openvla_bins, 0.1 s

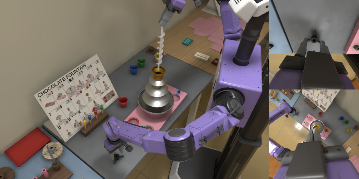R 118 -283 1039, -42 69 59, -16 -70 70, 7. L -89 310 1201, 0 71 71, 77 -45 45, 46. Base. Camera 1116, 0 -71 -71

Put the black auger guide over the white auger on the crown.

128 133 132 128 128 128 0 128 132 132 128 128 128 124 128 128 128
